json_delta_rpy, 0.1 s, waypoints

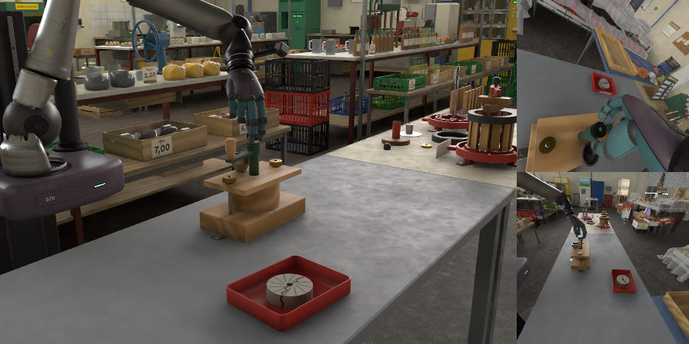R 426 302 205, 0 -1 -100, 79 -61 0, 39, tips 15 20 124, 24 74 125, 6 74 125, -10 41 63, -22 39 58. Base. Camera 1155 -554 446, -62 74 -28, 77 64 -1

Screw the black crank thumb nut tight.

{"arm": {"position": {"x": -1.4, "y": 0.5, "z": 0.4}, "rotation": {"roll": -0.1, "pitch": -0.6, "yaw": 43.3}, "grip": 0.41, "thumb": {"thumb_x": -0.5, "thumb_y": 0.1, "thumb_z": 0.0}, "index": {"index_x": 0.1, "index_y": 0.3, "index_z": 0.0}, "middle": {"middle_x": 0.0, "middle_y": -0.1, "middle_z": 0.0}, "ring": {"ring_x": 0.0, "ring_y": 0.0, "ring_z": 2.0}, "little": {"little_x": 1.0, "little_y": -0.1, "little_z": 1.4}}, "base": {"forward": 0.3, "left": 0.2, "turn_left": 0.0}}
